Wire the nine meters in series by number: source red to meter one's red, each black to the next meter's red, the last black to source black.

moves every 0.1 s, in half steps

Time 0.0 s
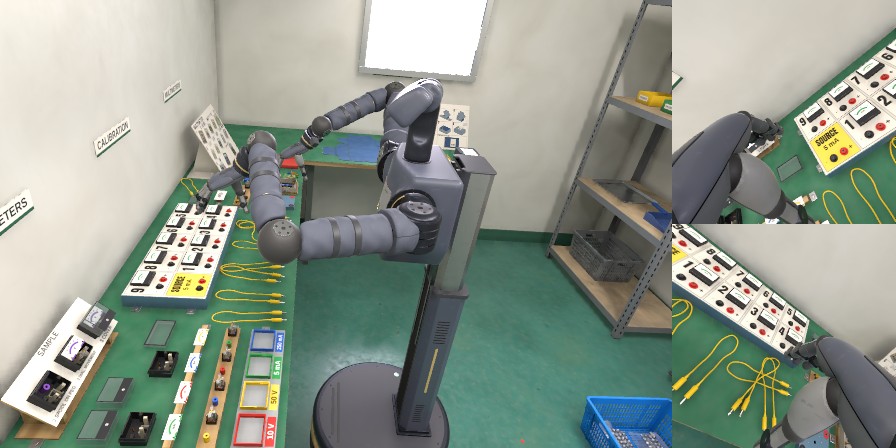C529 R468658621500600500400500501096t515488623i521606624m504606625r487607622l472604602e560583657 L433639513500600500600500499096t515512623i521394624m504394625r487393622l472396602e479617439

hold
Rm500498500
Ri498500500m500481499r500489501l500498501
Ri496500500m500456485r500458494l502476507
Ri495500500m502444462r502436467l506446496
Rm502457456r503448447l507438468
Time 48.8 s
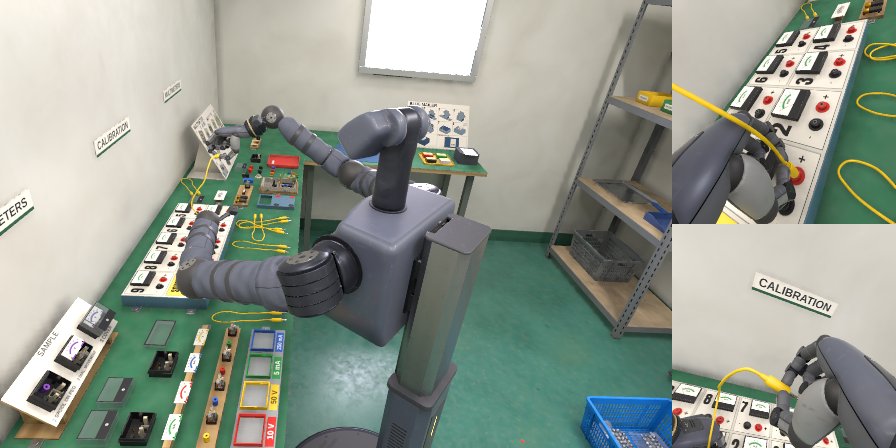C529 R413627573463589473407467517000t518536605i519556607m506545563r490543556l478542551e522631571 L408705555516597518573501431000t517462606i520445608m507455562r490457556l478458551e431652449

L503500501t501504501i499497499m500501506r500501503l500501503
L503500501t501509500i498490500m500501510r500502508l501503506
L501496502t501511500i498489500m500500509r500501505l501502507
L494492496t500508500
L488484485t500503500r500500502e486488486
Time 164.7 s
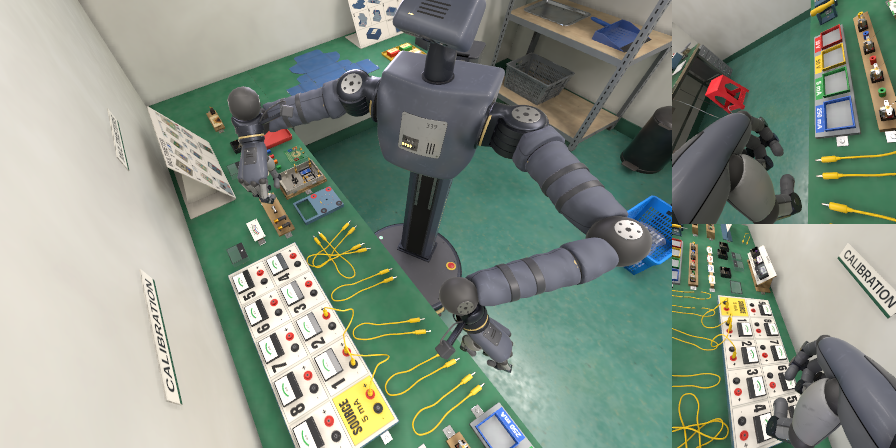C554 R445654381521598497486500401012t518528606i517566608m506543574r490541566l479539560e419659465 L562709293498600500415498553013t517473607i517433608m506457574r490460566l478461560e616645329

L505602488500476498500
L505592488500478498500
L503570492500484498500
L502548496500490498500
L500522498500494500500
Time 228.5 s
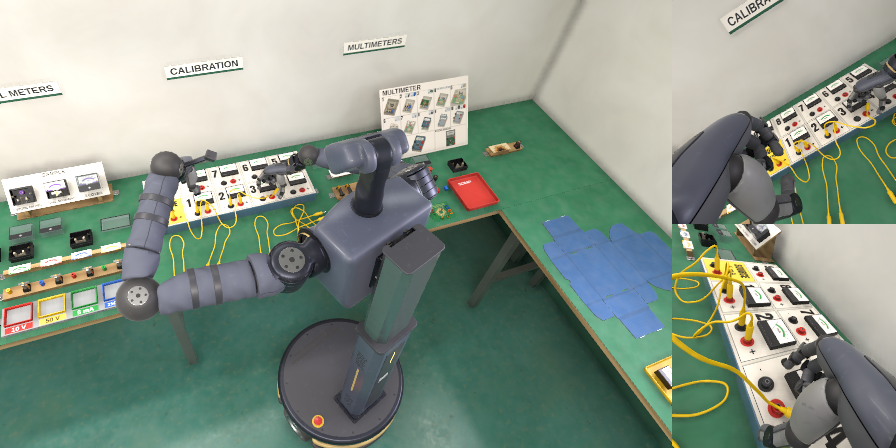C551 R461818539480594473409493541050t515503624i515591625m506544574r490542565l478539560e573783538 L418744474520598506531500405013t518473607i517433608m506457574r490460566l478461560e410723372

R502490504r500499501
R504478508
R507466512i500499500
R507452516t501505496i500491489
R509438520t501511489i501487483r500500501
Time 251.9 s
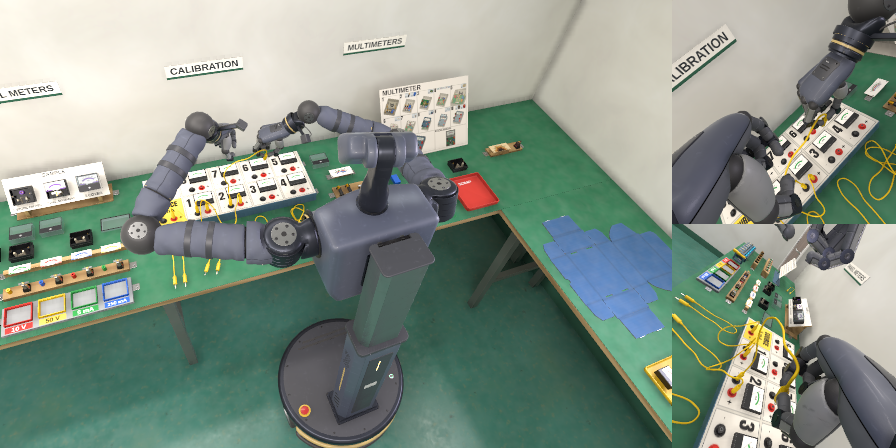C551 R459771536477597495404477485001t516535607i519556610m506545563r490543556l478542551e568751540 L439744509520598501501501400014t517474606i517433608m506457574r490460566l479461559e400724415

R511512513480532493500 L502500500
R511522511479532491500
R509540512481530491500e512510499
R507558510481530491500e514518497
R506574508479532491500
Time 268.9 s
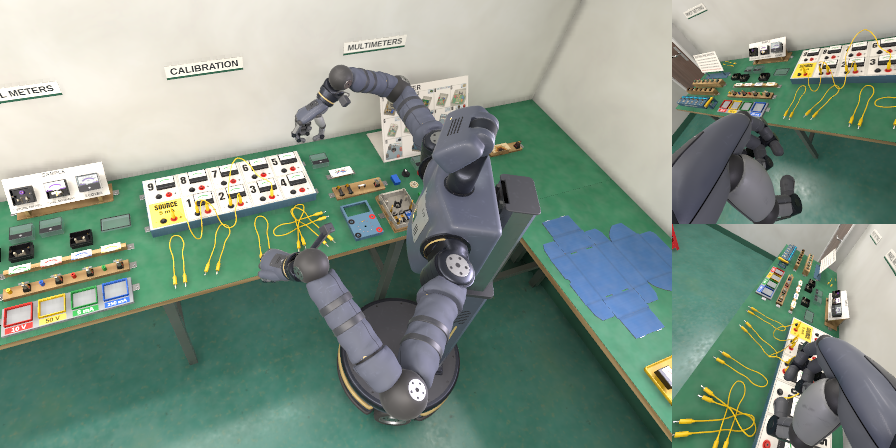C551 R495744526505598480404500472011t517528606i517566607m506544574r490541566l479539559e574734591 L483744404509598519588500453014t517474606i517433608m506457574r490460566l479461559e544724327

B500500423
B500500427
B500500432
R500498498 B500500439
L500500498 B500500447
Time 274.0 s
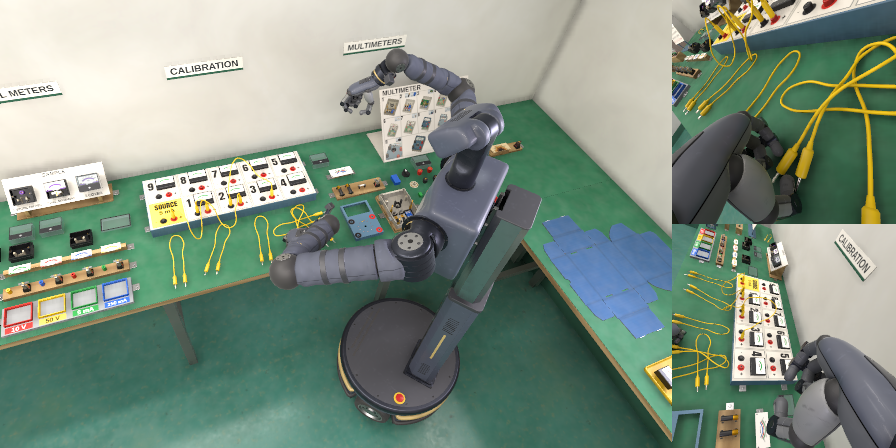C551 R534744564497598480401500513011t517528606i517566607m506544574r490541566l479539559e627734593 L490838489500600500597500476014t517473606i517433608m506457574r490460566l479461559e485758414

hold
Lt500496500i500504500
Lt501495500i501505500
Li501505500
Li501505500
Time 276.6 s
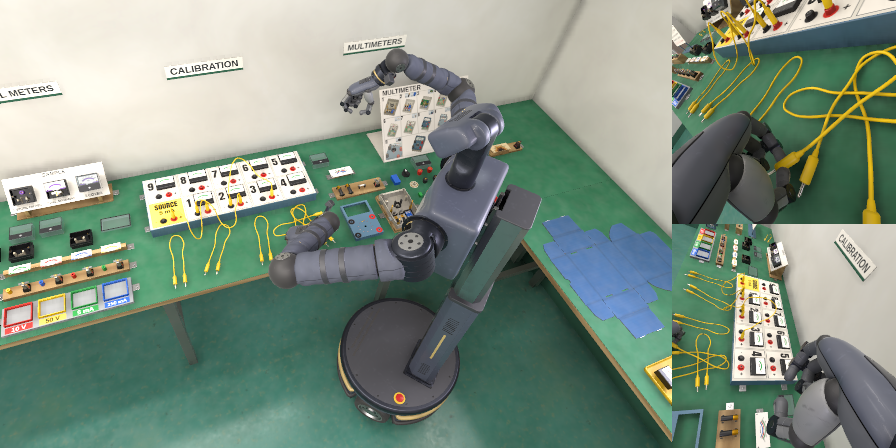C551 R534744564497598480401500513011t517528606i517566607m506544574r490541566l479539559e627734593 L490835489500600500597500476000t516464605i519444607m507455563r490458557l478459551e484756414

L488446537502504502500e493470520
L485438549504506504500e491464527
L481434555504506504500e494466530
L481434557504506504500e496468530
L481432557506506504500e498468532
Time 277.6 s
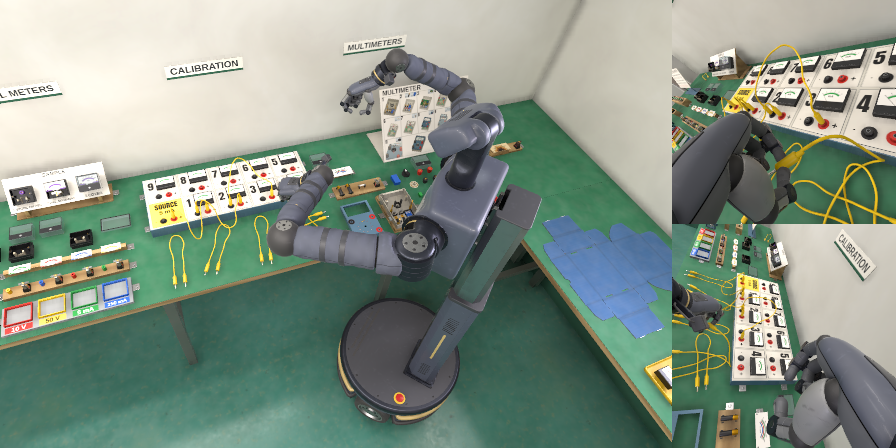C551 R534744564497598480401500513011t517528606i517566607m506544574r490541566l479539559e627734593 L480800518494599508594509466000t517464605i519444607m507455563r490457556l478459551e483740429

L486424537508508508500e501462514
L489418523508510508500e496454496
L491414511510512507500e495458480
L492412502511514509500e494464470
L492408502513514509500e496458470
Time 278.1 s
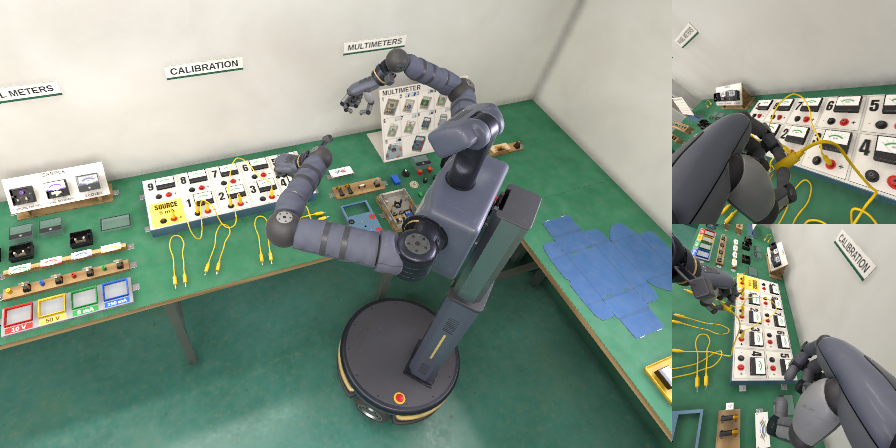C551 R534744564497598480401500513011t517528606i517566607m506544574r490541566l479539559e627734593 L477778524488598518589518458000t517464605i519444607m507455563r490457556l478459551e482729427

L492412500511514509500
L492412502511514509500
L492410504511512509500
L494410504512512507500
L494410502510514507500e503466476
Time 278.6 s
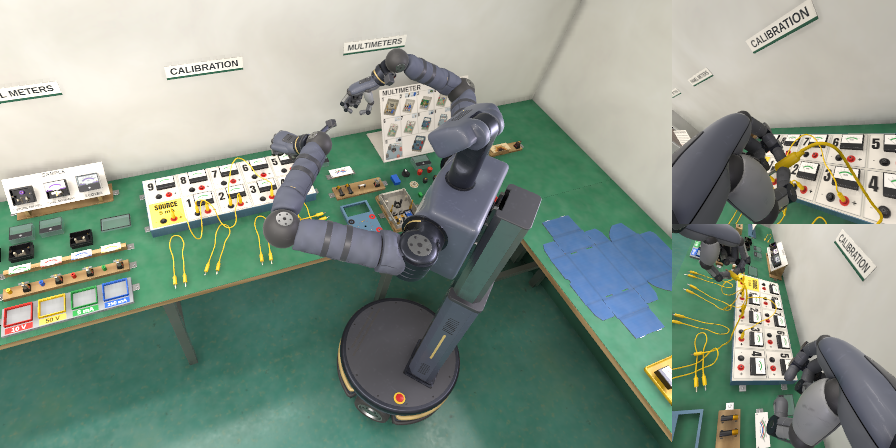C551 R534744564497598480401500513011t517528606i517566607m506544574r490541566l479539559e627734593 L475754525483594529582530451000t517464605i519444607m507455563r490457556l478459551e482721420

L494410502511514509500e505462478
L492410502511512509500e505468482
L494412504510512507500e505472484
L494412504510512507500e505474484
L492410504510512507500e507472488
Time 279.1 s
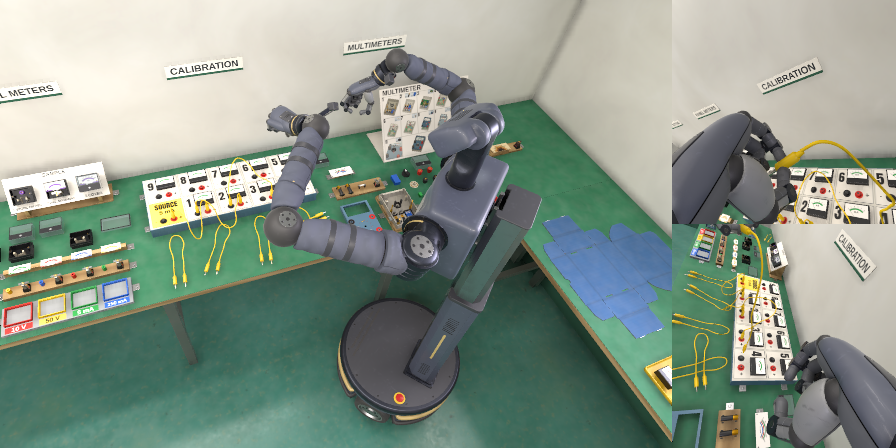C551 R534744564497598480401500513011t517528606i517566607m506544574r490541566l479539559e627734593 L473730527480589540572541445000t517464605i519444607m507455563r490457556l478459551e483712416

L492410502510512507500e507474490
L492408500510512507500e507474488
L486406493511512509500e507476486
L481404487510512507500e507478482
L477402479510512507500e507478482
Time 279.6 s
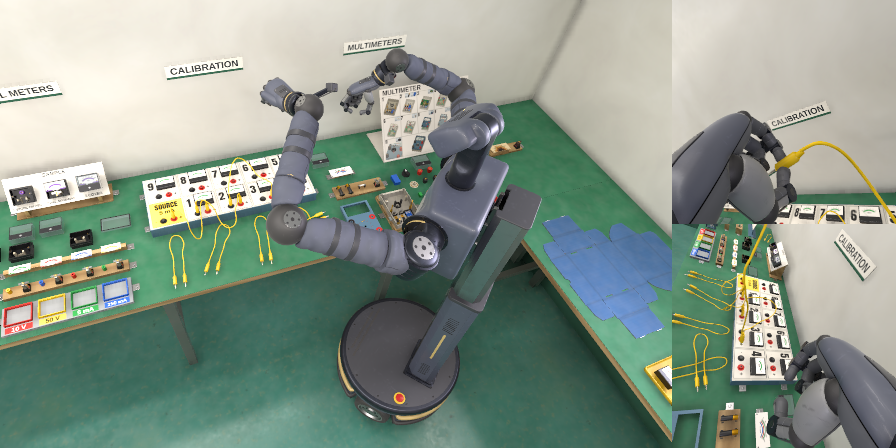C551 R534744564497598480401500513011t517528606i517566607m506544574r490541566l479539559e627734593 L470705526478584550563551441000t517464605i519444607m507455563r490457556l478459551e485705412

L475400475508512508500e509478481
L473398473508512508500e509478485
L473398473510510507500
L475402475510510507500
L477412477508510508500
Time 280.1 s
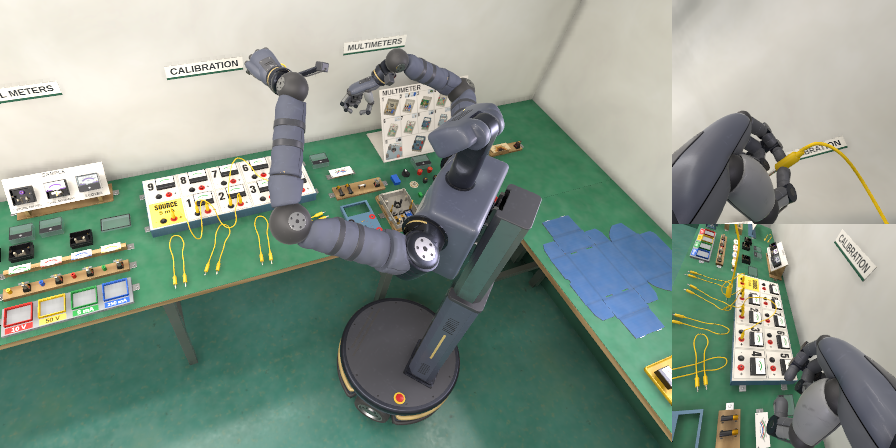C551 R534744564497598480401500513011t517528606i517566607m506544574r490541566l479539559e627734593 L463678520478578559553560440000t517464605i519444607m507455563r490457556l478459551e487699409

L483432483506508506500t506481489
L487456489504504504500
L494478494502502502500
hold
hold
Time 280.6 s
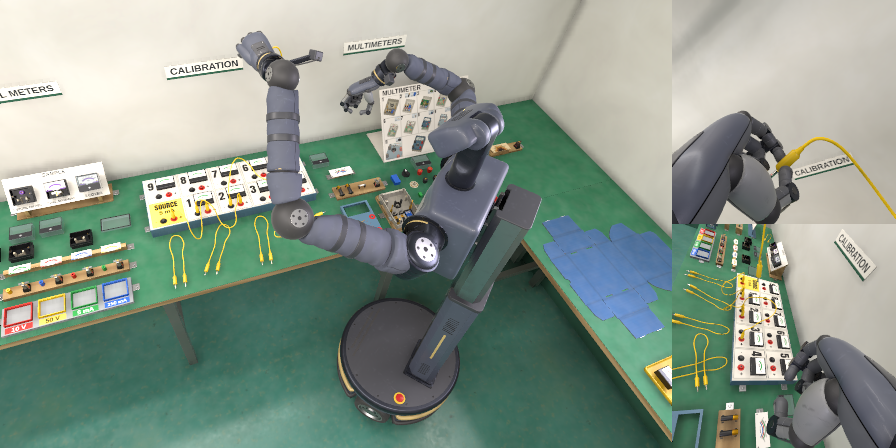C551 R534744564497598480401500513011t517528606i517566607m506544574r490541566l479539559e627734593 L460667518479575562548564440000t519464605i519444607m507455563r490457556l478459551e488697410

hold
hold
hold
hold
hold
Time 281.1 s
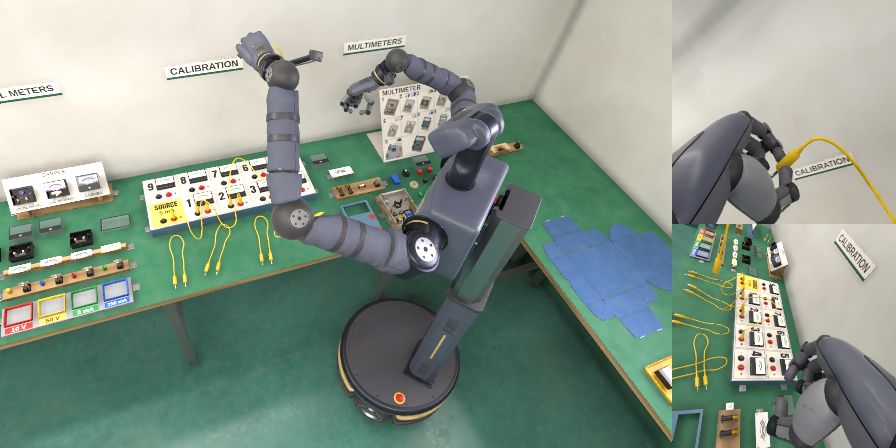C551 R534744564497598480401500513011t517528606i517566607m506544574r490541566l479539559e627734593 L460667518479575562548564440000t519464605i519444607m507455563r490457556l478459551e488697410

hold
hold
hold
hold
hold
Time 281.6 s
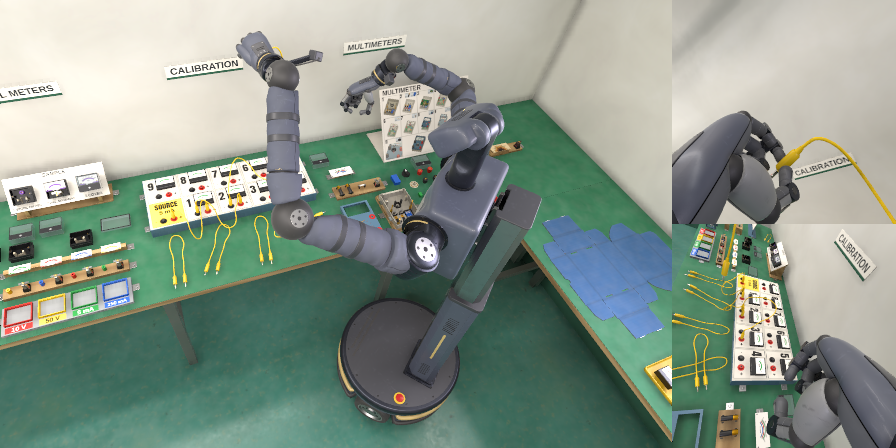C551 R534744564497598480401500513011t517528606i517566607m506544574r490541566l479539559e627734593 L460667518479575562548564440000t519464605i519444607m507455563r490457556l478459551e488697410

hold
hold
hold
hold
hold
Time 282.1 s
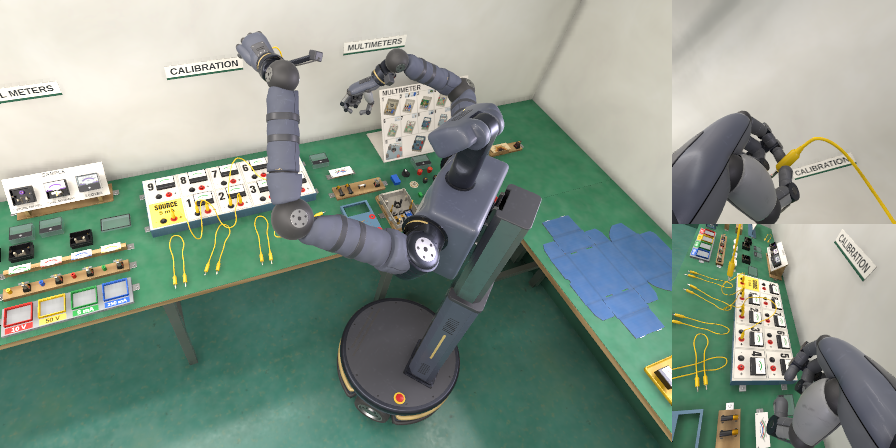C551 R534744564497598480401500513011t517528606i517566607m506544574r490541566l479539559e627734593 L460667518479575562548564440000t520464605i519444607m507455563r490457556l478459551e488697410

hold
hold
R488500495498502500500
R471502490494504502500 L498500502
R451504481492508502500
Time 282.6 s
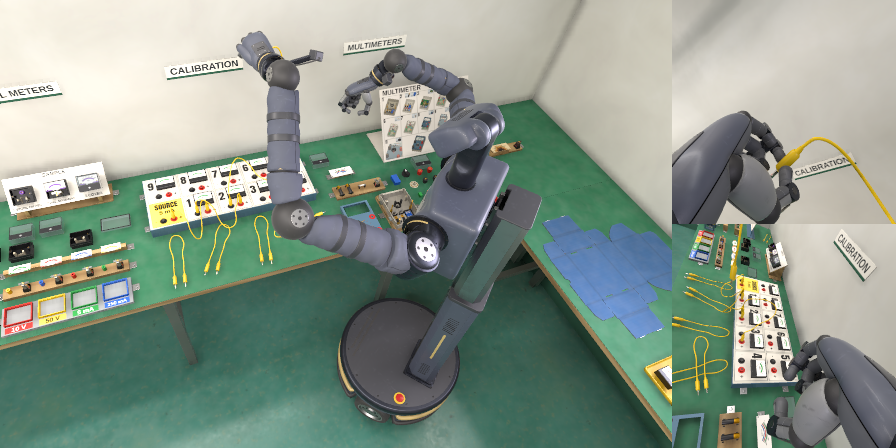C551 R532744564497598478401500514011t517528606i517566607m506544574r490541566l479539559e625734593 L460667518479575562548564440000t520464605i519444607m507455563r490457556l478459551e488697410

R432506474488512503500 Lt502481489i505519486
R420506468486514505500 L498500500
R416506467486516505500
R416506467486516505500
R416504467484514505500
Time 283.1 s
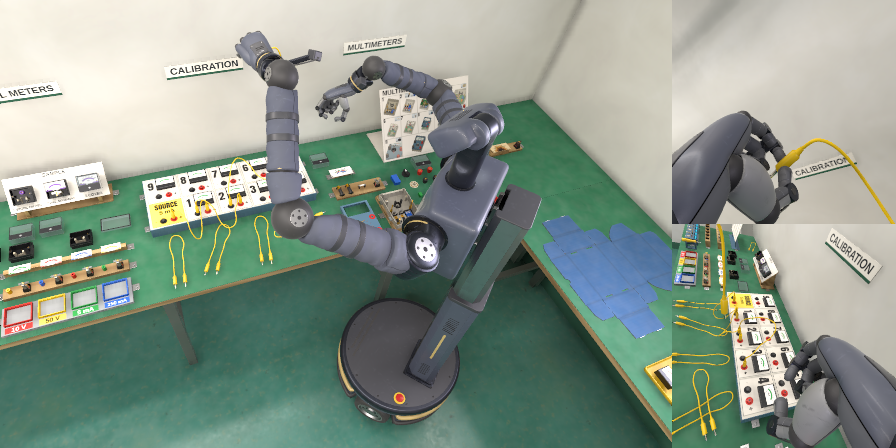C551 R512745556491594468403499525011t517528606i517566607m506544574r490541566l479539559e606737592 L459667518479575562548564440000t519464605i519444607m507455563r490457556l478459551e488697411

R418506468484514505500
R418506468486516505500
R420506468486516505500e437504479
R426506470488514505500e443500479
R445504477490510505500
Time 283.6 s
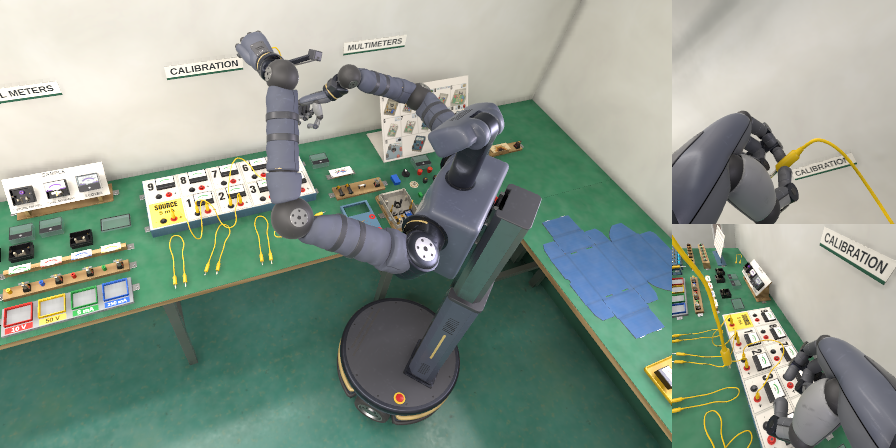C551 R488747546482588457408500539011t517528606i517566607m506544574r490541566l479539559e588738587 L459667518479575562548564440000t519464605i519444607m507455563r490457556l478459551e488697411

R463502484494506504500
R484500495496504502500
hold
hold
hold
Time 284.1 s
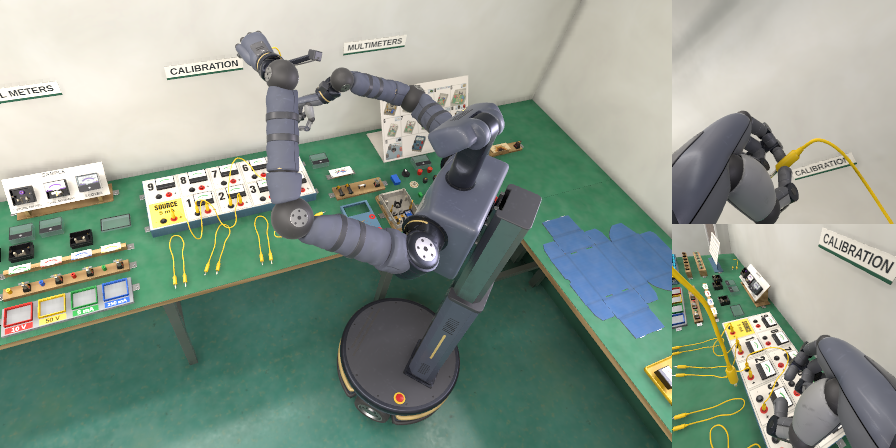C551 R483747544479586454409500542011t517528606i517566607m506544574r490541566l479539559e584739585 L459667518479575562548564440000t519464605i519444607m507455563r490457556l478459551e488697411

R500500498
L500500500
hold
hold
hold
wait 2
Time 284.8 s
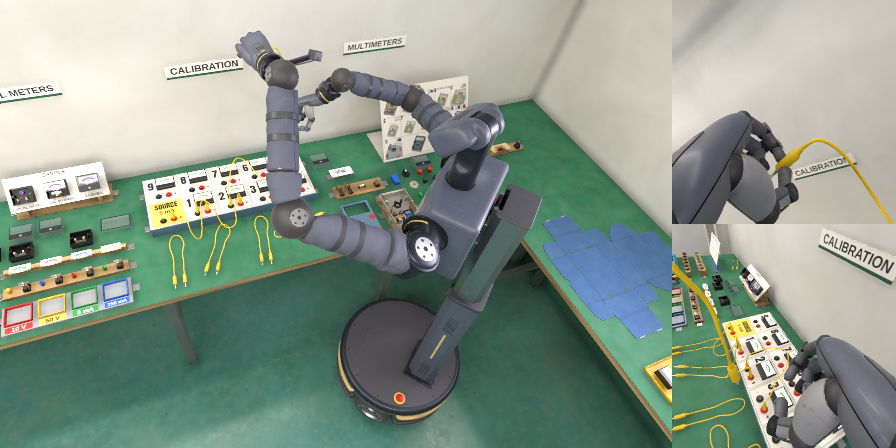C551 R483747544479586454409500542011t517528606i517566607m506544574r490541566l479539559e584739585 L459667518479575562548564440000t519464605i519444607m507455563r490457556l478459551e488697411

R493502490
R485506479
R474512465500500498500
R468516456
R469514454500500498500
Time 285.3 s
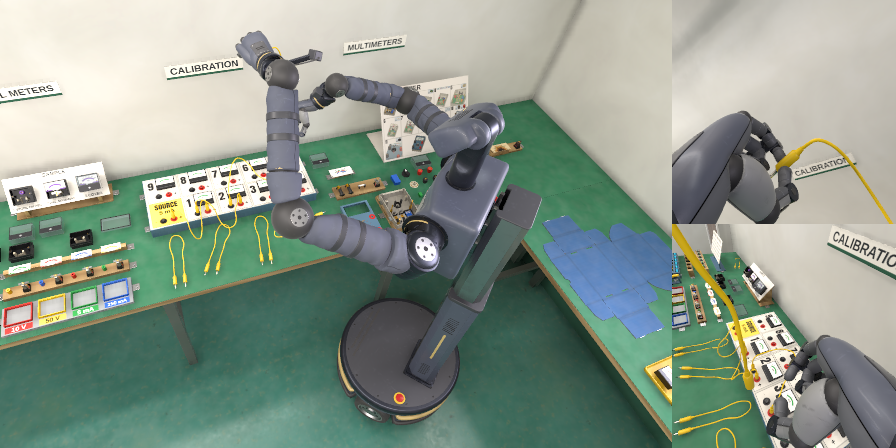C551 R479749537480587454409501542011t517528606i517566607m506544574r490541566l479539559e578740582 L459667518479575562548564440000t519464605i519444607m507455563r490457556l478459551e488697411

R474510457
R482506467
R488504473
R493502482500502500500
R495502486
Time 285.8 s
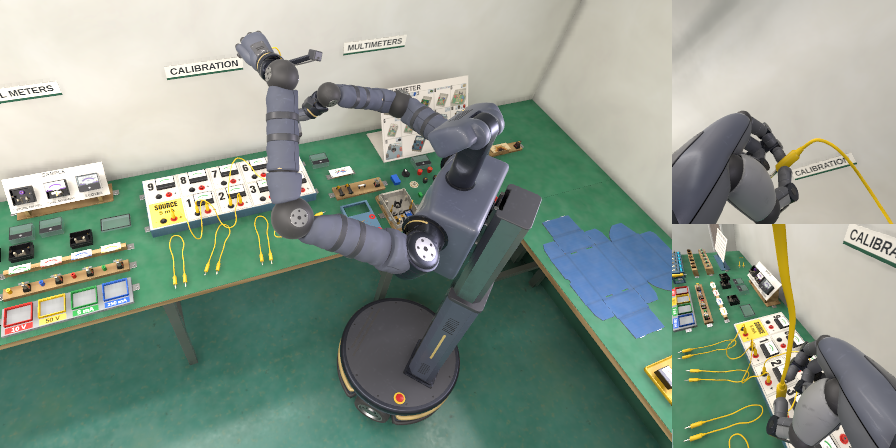C551 R474751529480587454409502542011t517528606i517566607m506544574r490541566l479539559e571740578 L459667518479575562548564440000t519464605i519444607m507455563r490457556l478459551e488697411

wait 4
R500500500
hold
hold
hold
R502498502t500504500i500496501
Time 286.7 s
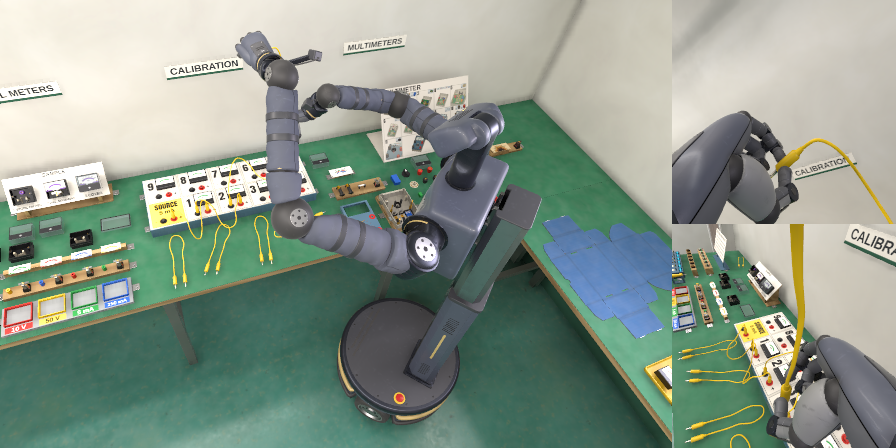C551 R473752528480587454409502542011t517528607i517565607m506544574r490541566l479539559e571740577 L459667518479575562548564440000t519464605i519444607m507455563r490457556l478459551e488697411

Rt500505500
Ri501495500
Ri501494500
Ri501494500
Rt500501500i500495500
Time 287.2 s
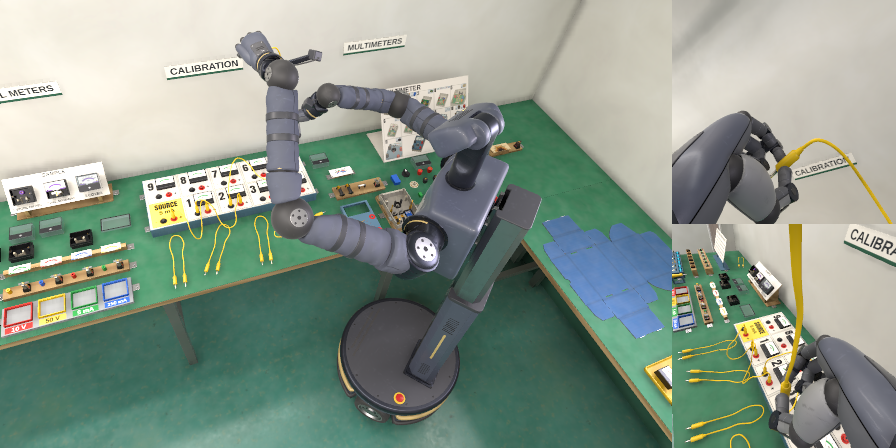C551 R474751528480587454409502542003t517533607i519558609m506544574r490541566l479539559e571740577 L459667518479575562548564440000t519464605i519444607m507455563r490457556l478459551e488697411

R502500500t500499499i500499499
Rt501507496i502492495m500500499r500500499l500500499
Rt502516491i503485490m500500497r500500497l500500497
Rt503521487i504481486
Rm500500497r500500497
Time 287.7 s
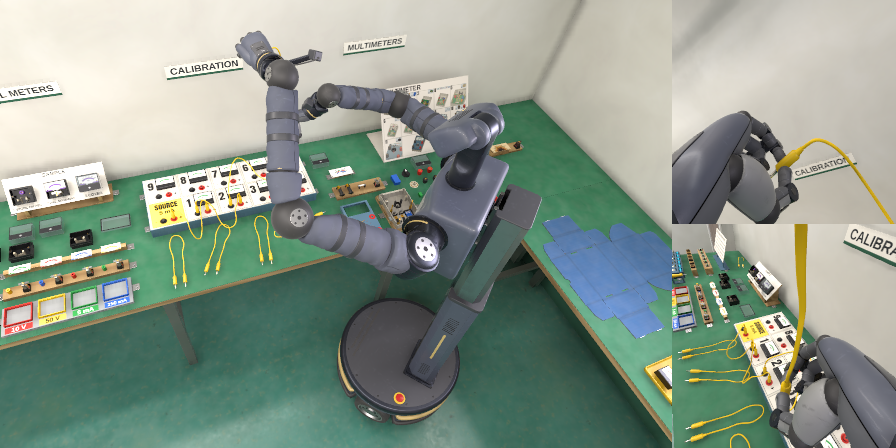C551 R474751528480587454409502542001t518535606i519557608m507544571r490540563l479539557e571740577 L459667518479575562548564440000t519464605i519444607m507455563r490457556l478459551e488697411

Rt503522487i504479485m500500497r500500497l501501498
Rm500500497l501501498
Rm500500497r500500497l501501498
Rt503521486m500500497r500500497l500500498 Lt502481490i505520485
R498502500 L500502500500498498500
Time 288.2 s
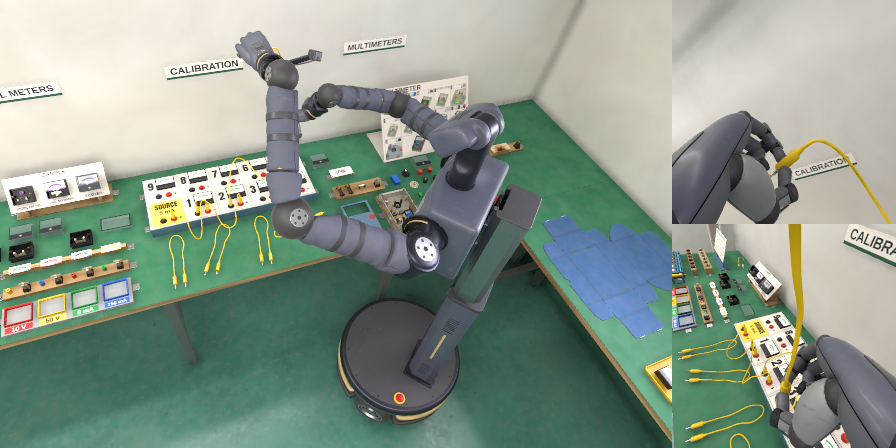C551 R474751528480587454409502542001t518535607i518557609m507544567r490540559l479540554e571740577 L459667518479575562548564440000t518464605i519444607m507455563r490457556l478459551e488697411

R490510503m500500497r500501497l500500498 L492512502498500498500
R480524507500500502500 L480528507496502496500
R465544512e494518492 L463552512496504492500e492518504
R453560515498498504500i505479484m500501498r499501499l500501499e489524489 L451572519493504490500e489528511
R445570519498498506500 L441584519491504488500
